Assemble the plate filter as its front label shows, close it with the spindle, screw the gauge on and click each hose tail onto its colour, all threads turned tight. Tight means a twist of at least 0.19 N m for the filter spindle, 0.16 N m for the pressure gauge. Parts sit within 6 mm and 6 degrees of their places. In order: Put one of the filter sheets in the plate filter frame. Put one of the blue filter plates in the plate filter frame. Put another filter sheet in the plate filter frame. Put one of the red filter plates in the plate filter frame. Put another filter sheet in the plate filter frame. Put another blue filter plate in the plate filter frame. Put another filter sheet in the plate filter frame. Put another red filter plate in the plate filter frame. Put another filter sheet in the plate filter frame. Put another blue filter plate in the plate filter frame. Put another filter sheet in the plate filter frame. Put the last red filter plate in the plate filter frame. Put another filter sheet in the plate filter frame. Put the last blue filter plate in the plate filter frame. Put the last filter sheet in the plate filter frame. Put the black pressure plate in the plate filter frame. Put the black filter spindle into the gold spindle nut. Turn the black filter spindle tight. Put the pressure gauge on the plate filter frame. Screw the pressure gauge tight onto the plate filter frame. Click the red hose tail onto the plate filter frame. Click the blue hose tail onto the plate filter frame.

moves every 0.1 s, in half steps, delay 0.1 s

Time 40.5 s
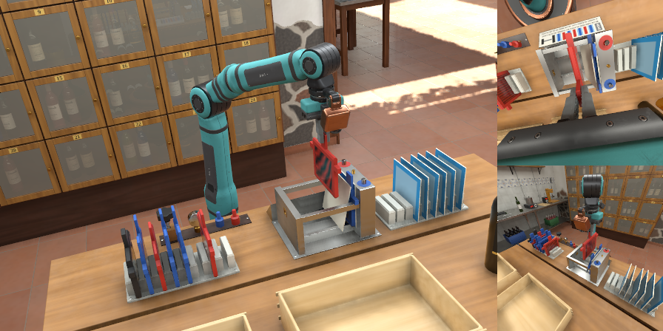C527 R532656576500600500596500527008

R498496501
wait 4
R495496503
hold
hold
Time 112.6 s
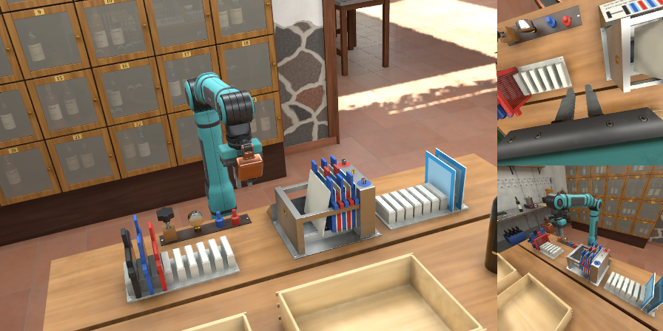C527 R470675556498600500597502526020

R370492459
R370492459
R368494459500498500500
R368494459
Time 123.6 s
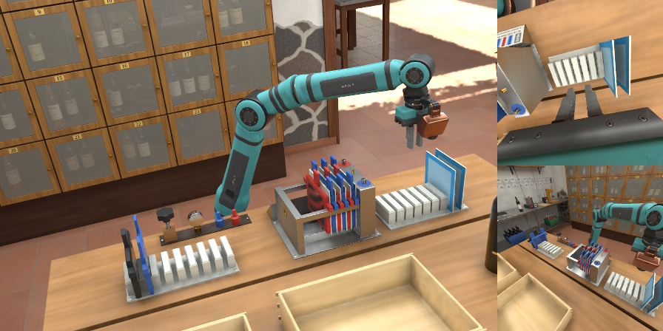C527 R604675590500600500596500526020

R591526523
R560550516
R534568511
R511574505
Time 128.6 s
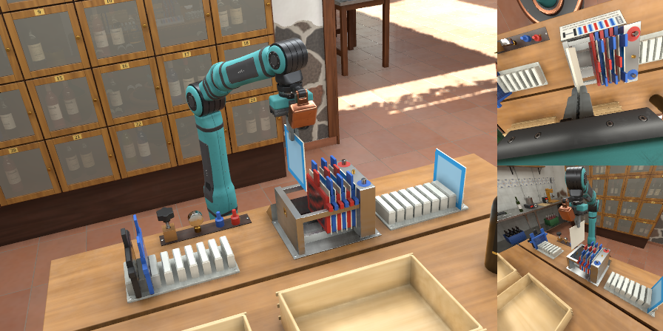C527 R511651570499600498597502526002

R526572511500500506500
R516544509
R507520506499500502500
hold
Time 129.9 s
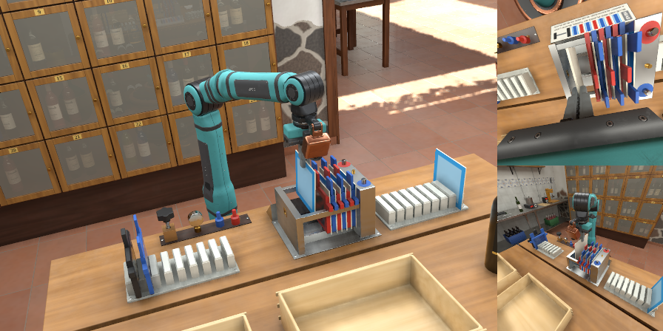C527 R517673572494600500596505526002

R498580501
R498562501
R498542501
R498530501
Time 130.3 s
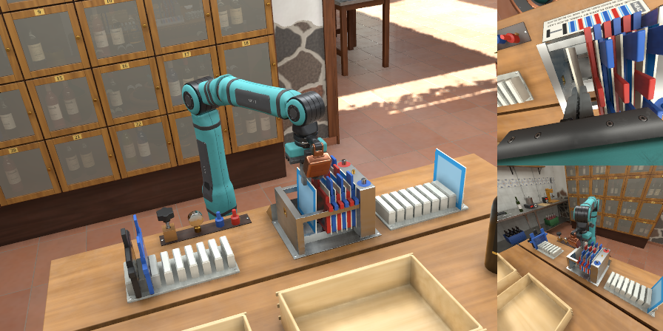C527 R517687572494600500596505526002

R498516501
R499506502
hold
hold
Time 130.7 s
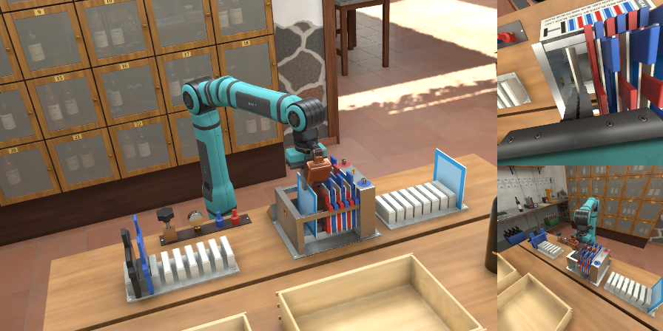C527 R517691572495600499596505526002

hold
R498498501500500500518
hold
hold
hold
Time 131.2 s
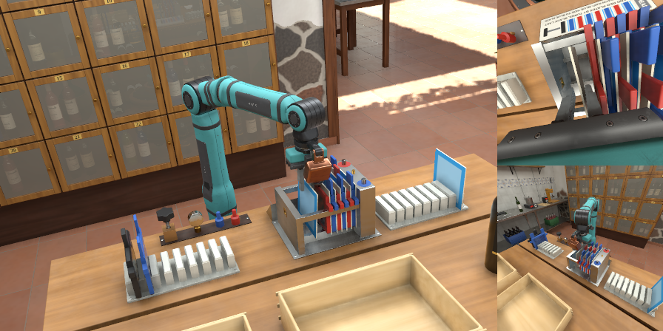C527 R517691572494600499596506526020

R499486504
R499468502
R499446502
R496432501
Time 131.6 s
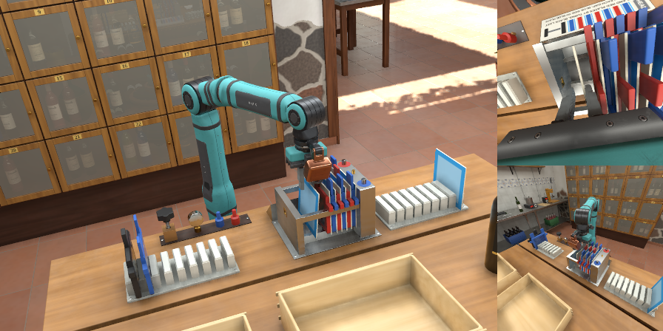C527 R517689572494600499596506526020

R482434499
R456452494
R425472488
R398484480501500498500
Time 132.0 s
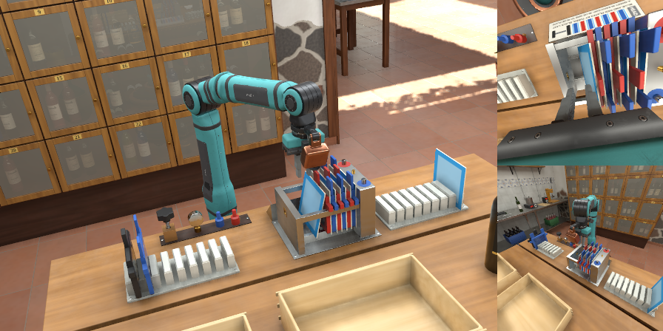C527 R514678571494600499596506526020

R382490478
R372492476
R371494478
R370492475500500500500
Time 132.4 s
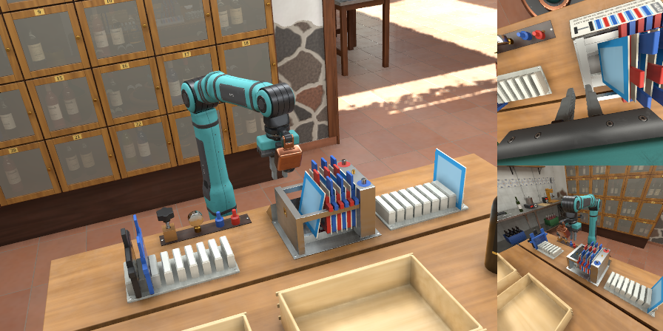C527 R495676567496600500596504526020

R369492477
R370492475499500498500
R372494476
R372494476
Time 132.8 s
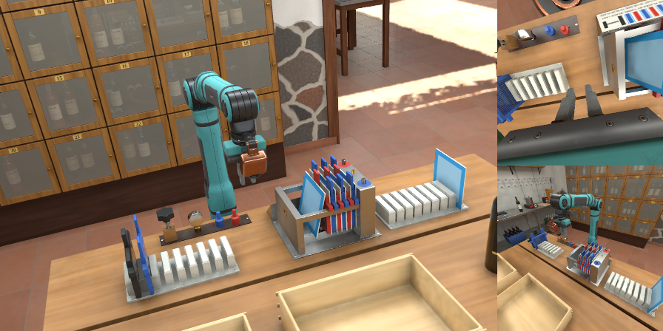C527 R475675563497600500596503526020

R372494476
R370494475500500500500
R370494475
R370494475
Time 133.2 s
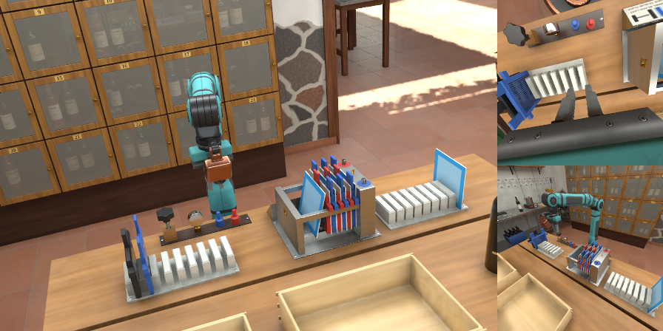C527 R449674558498600500596502526020

R372492476500500500500
R372492476
R372494476
R372494474500500500500
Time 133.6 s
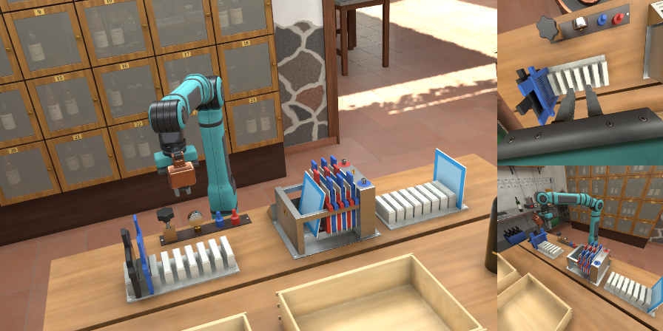C527 R426673553499600500596501526020

R374496474
R380498476500500500500
R399514481
R427536487
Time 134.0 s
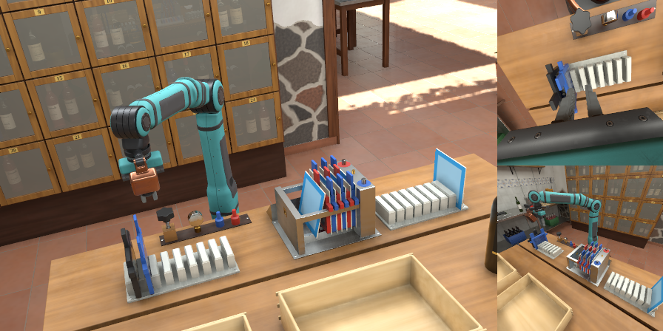C527 R407673549500600500596500526020

R456560492
R480574497
R494572500
R502560501
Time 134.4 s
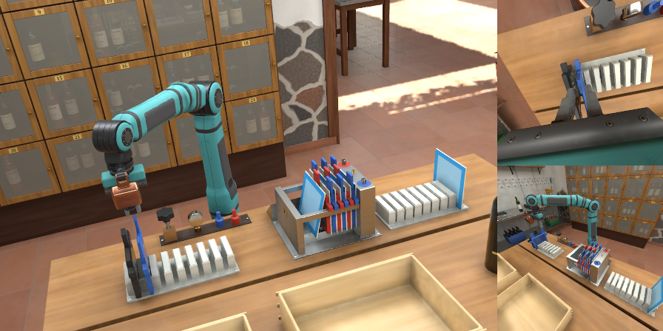C527 R394680547500600500596500526020

R503538503
R503518503
R501504502
hold
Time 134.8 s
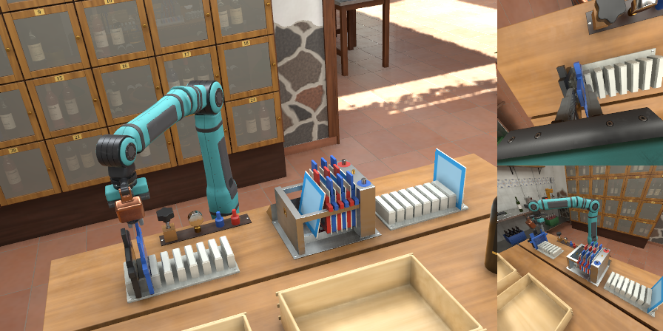C527 R394690546500600500596500526020

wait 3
R503496503
R505496503
hold
hold
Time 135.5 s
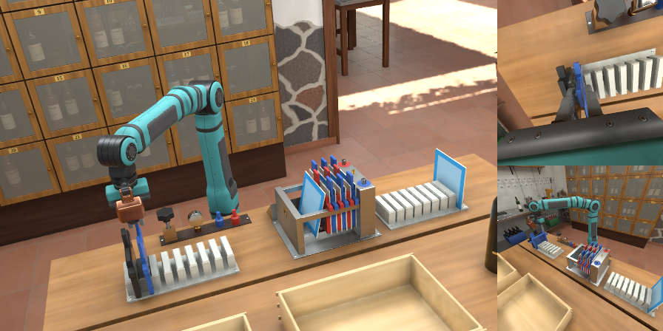C527 R394691547500600500596500526020

hold
R502498501500500500480
hold
hold
hold
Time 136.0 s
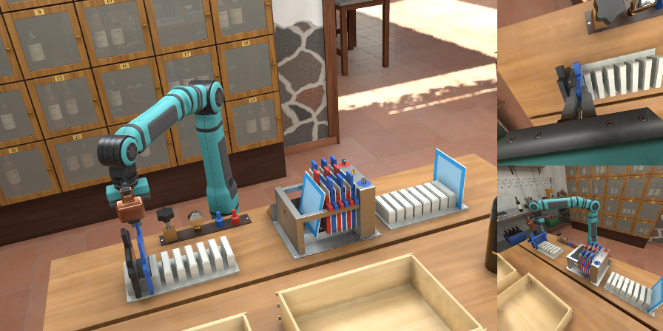C527 R394691546500600500596500526007

R499494502
R499478502
R501456502
R501422502
R503396503
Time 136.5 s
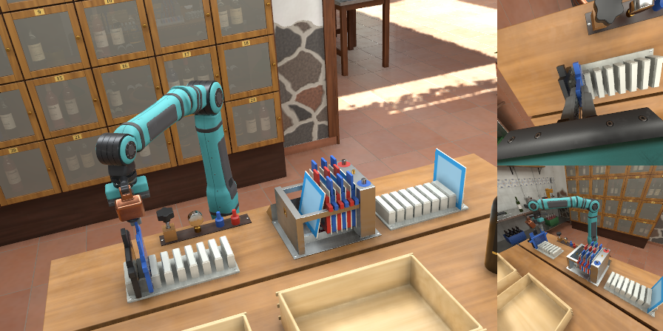C527 R394689546500600501596500526008

R503376503
R509372505
R524380511
R547394519
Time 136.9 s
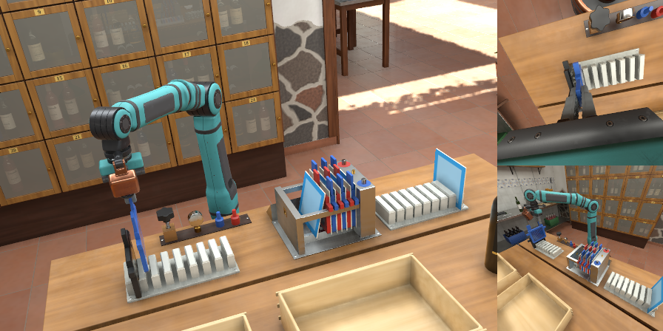C527 R394668547500600500596500526008

R577418529
R600442535
R616468540
R621482541
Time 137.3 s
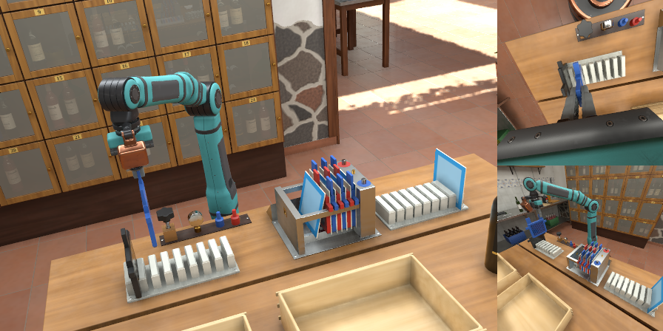C527 R406653551499600500596501526008

R625488544
R625490544
R625490544
R623490542
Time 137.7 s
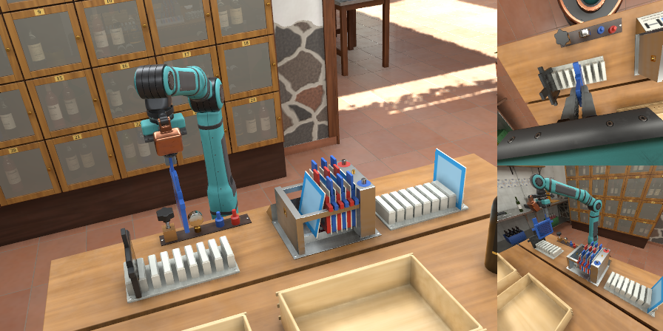C527 R428650558499600500596501526008

R625490542
R625490542
R625490544
R623490544
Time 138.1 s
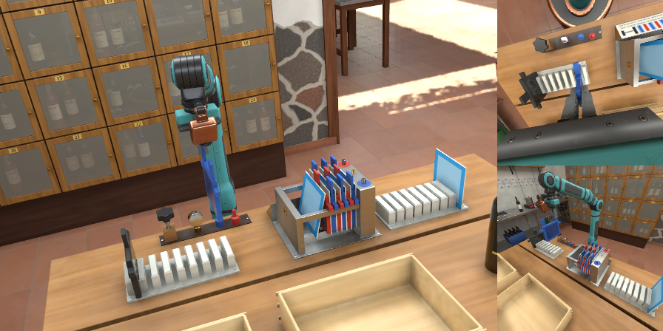C527 R450649565499600500596501526008

R623492542
R623494542
R625496542
R625496542
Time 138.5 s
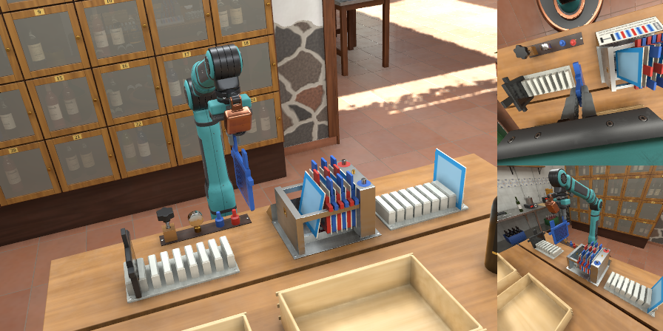C527 R469647572499600500596501526008

R623498542
R622504539
R610520536
R595538530
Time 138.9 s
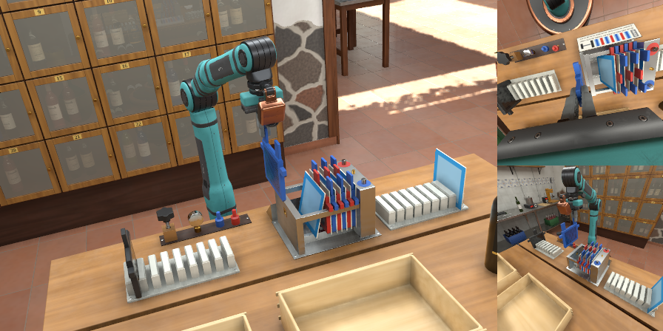C527 R494647580499600500596501526008

R568544523
R544540514
R521524508
R507512504
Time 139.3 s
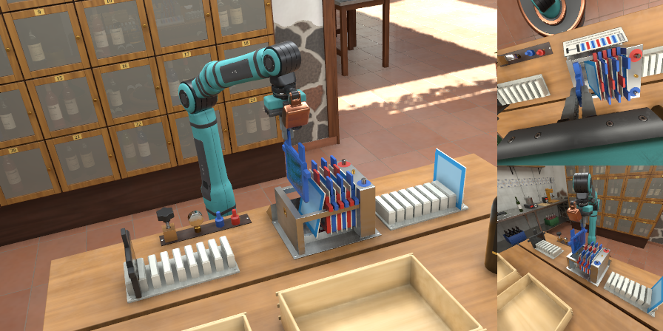C527 R507653584499600500596501526008

hold
hold
R500498500498500499500
hold
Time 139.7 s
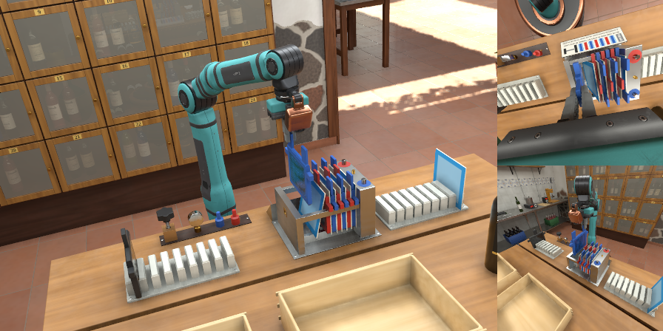C527 R509656584500600500596500526008

hold
R498496501
hold
R495496503
R495496503
hold
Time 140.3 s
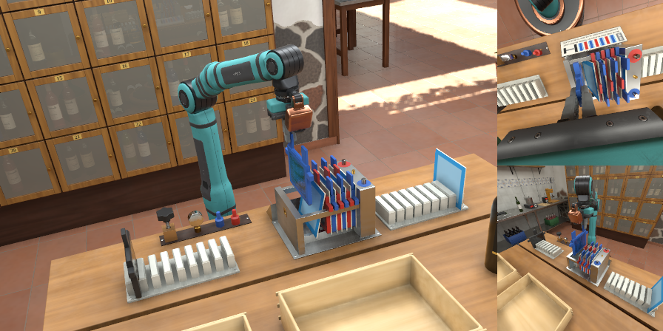C527 R509656584500600500596500526008

hold
R498496501
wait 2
R499514502
R499530502
R499550502
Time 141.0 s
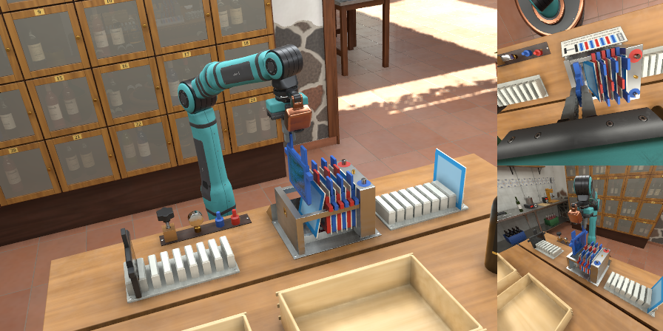C527 R508656584500600500596500526008

R498560501
R498578501
R498588501
R499590502
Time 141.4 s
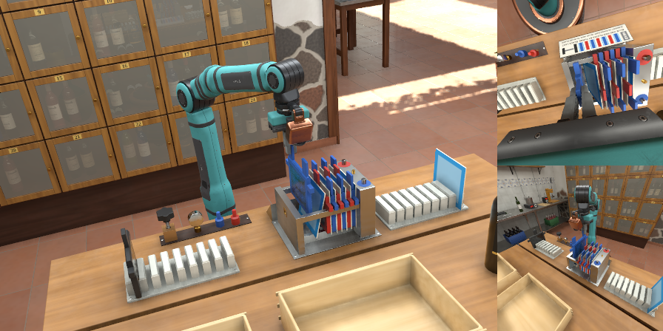C527 R509667584500600500596500526008

R501578502
R509556505
R518530509
R528512510
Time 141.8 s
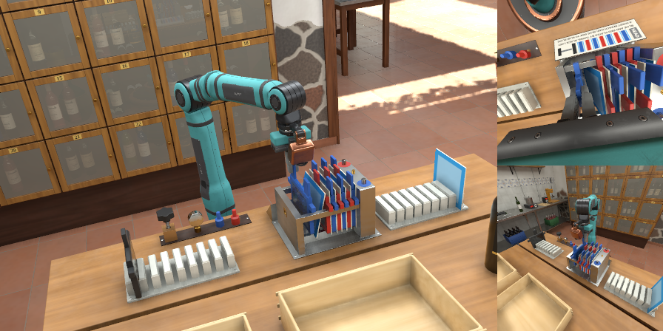C527 R509683584500600500596500526008

R534502511
R534500511
R530498510501500498500
R520496510
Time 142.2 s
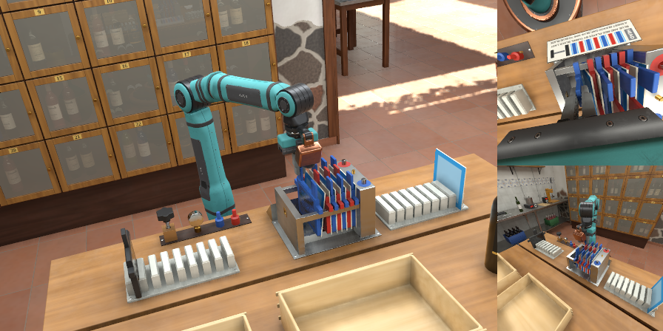C527 R515685586499600500596501526008

hold
hold
hold
R498498501500500500512
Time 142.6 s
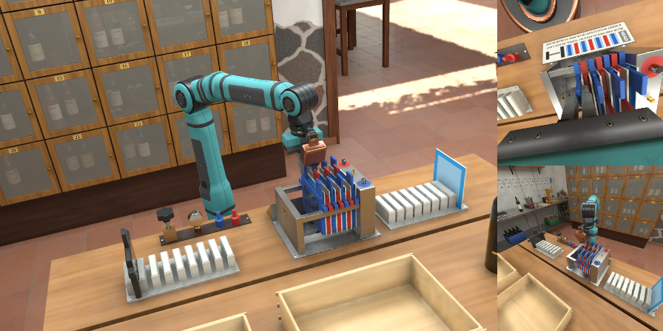C527 R518684587500600500596500526008

hold
hold
hold
R499494502
R499478502498496499500
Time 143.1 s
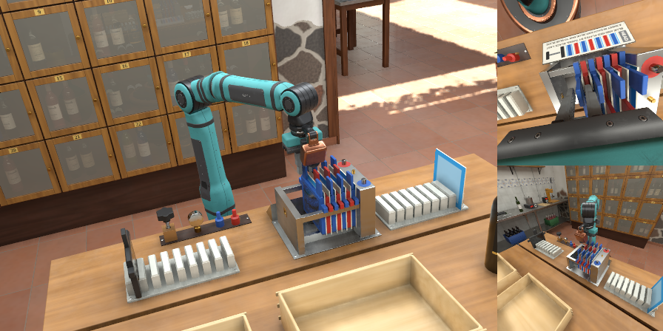C527 R517685587500600500596500526020

R499458502498490499500
R505440504500482500500
R516436503500472500500
R542452505500458500500
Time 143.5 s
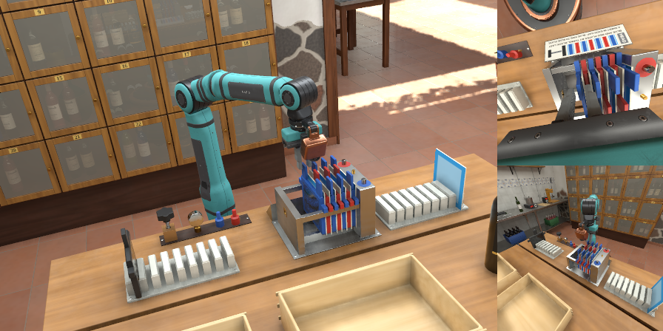C527 R518679587500600500595500531020

R567474508500442500500
R596492511500426500500
R616500511500412500500
R628502513500406500500
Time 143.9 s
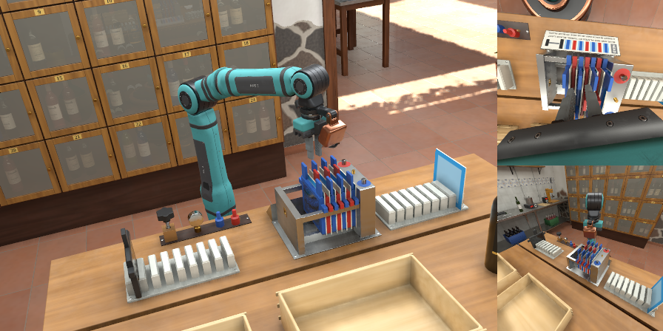C527 R526673587500600500584500555020

R630502514500402500500
R631502515502402499500
R630502515502402499500
R630502515502402499500
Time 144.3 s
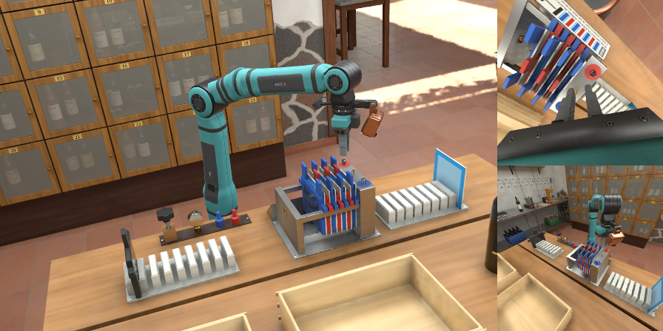C527 R552673589499600499532501595020

R630502513500402498500
R630502513500402498500
R629502513500404498500
R630502512500404500500
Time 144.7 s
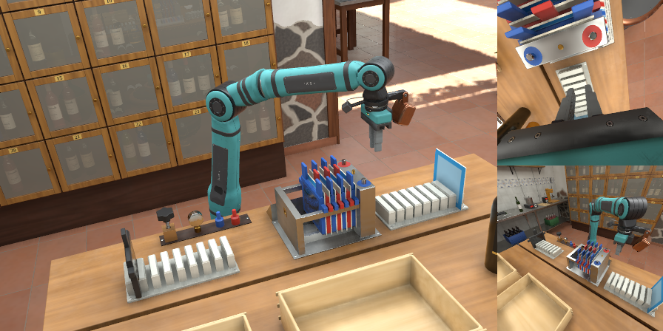C527 R575674592500600499472500596020

R628500513500402500500
R629500515500402500500
R630500514501402499500
R629502513502404499500
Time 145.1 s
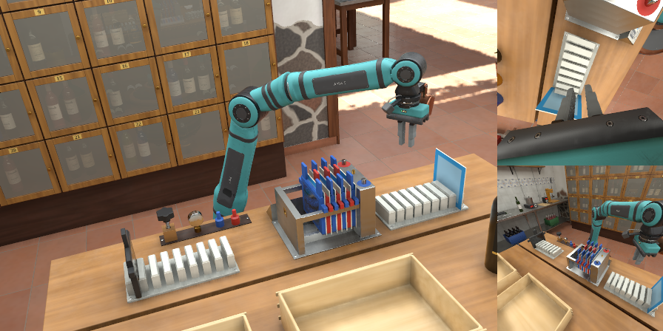C527 R599674594500600499422500563020

R625504512500404500500
R610510512500412500500
R591522511500424500500
R559546507500440500500
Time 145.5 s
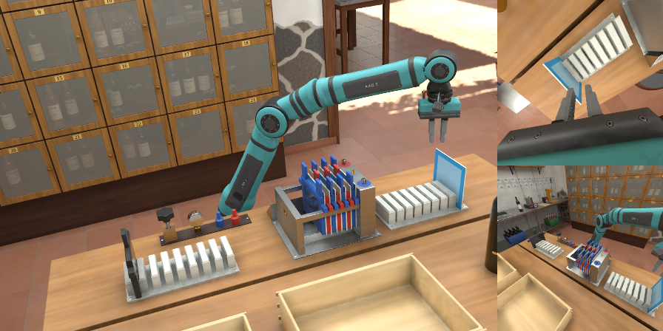C527 R622676596500600500400500509020

R534568505500454500500
R512574503500470500500
R502568502500482498500
R500556502
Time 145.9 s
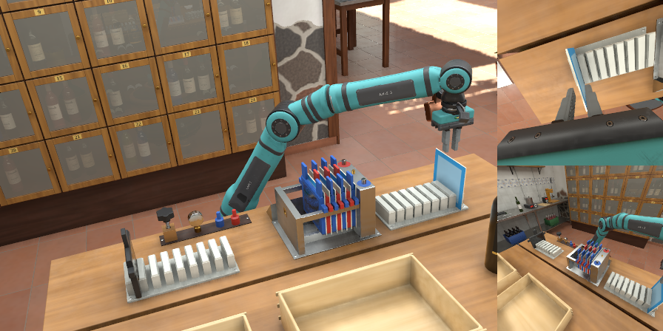C527 R630686596500600500403500477020

R498546501
R498528501
hold
hold
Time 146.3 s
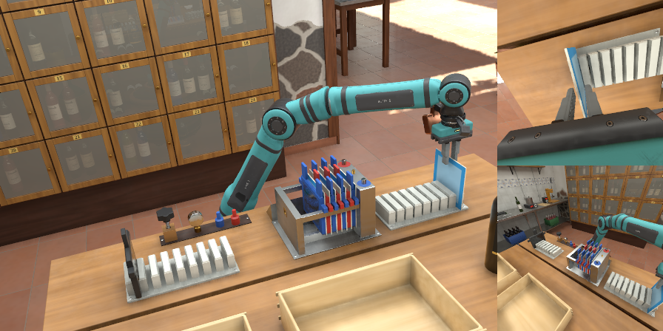C527 R631696596500600500404500474020

hold
hold
R498496501500500500480
hold
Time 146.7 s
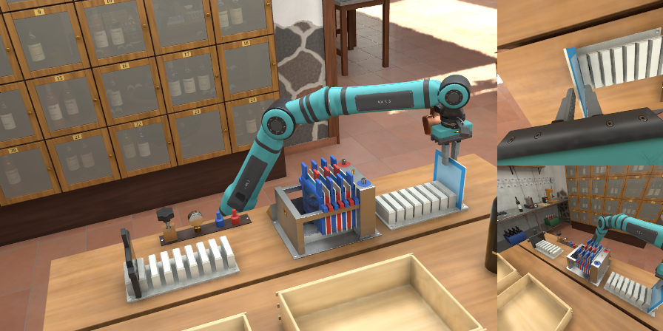C527 R630696596500600500404500474017

hold
hold
R499494504
R499478504
R497454503
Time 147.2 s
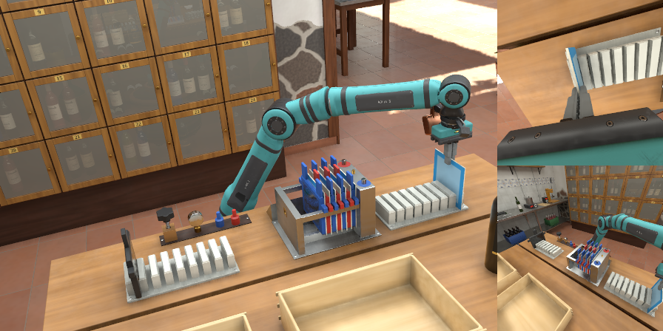C527 R631696596500600500404500474002

R498420501
R496396501
R496378501500502500500
R488372499500508500500
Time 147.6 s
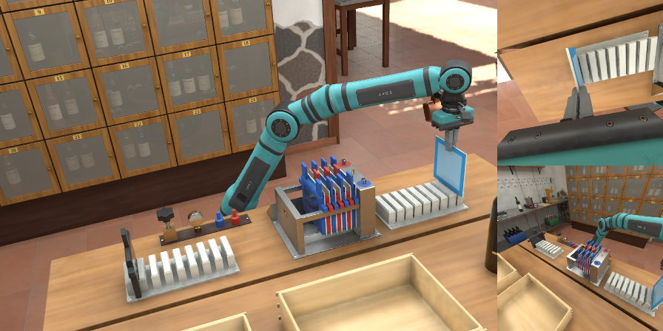C527 R630682596500600500404500474002

R468378496499524498500
R443392490499544496500
R414412483499568494500
R394428477501584492500
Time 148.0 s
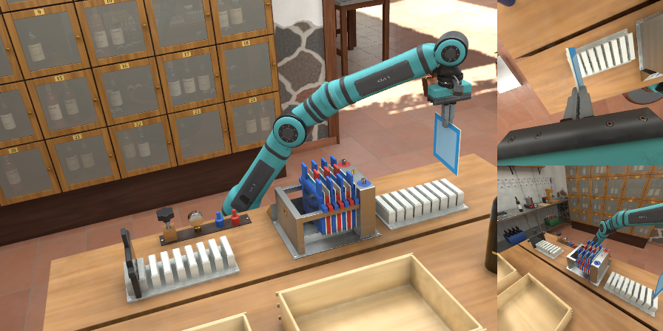C527 R624661595502600500400502491002

R385440475502592490500
R382442475501594490500
R384444475500596492500
R384444474501596491500
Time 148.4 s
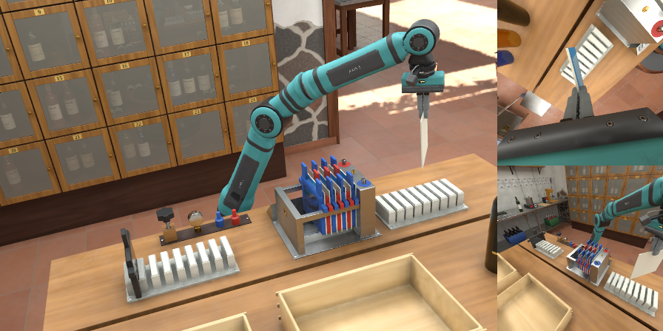C527 R607652591507600499408506539002

R382448472502596492500
R377450473501594492500
R375460474501590496500
R372472474502586497500
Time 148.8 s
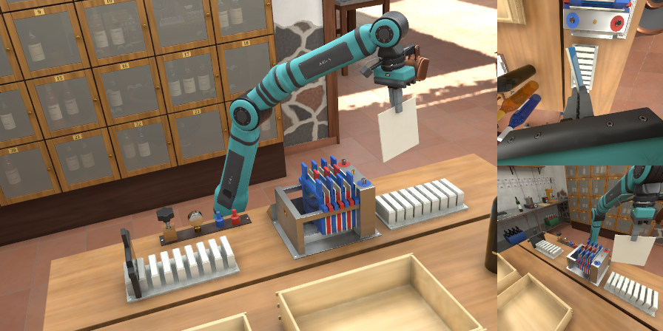C527 R584642585510599494453510588002

R371486475503580497500
R368494475504578499500
R366496476504576501500
R367496474506578500500
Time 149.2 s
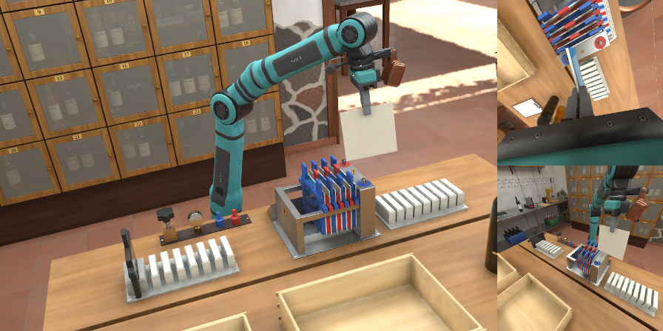C527 R564640581508599493495508600002

R368496476506576500500
R369496475506576499500
R368496476504576501500
R370498477505576502500
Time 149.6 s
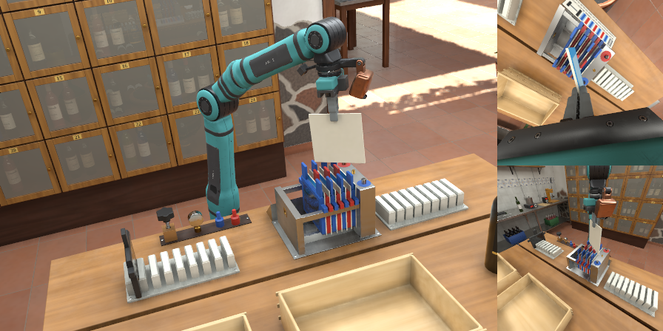C527 R540640576506600494542503591002

R370498477506576501500
R374498478506572501500
R392504481504564501500
R417514486503554502500
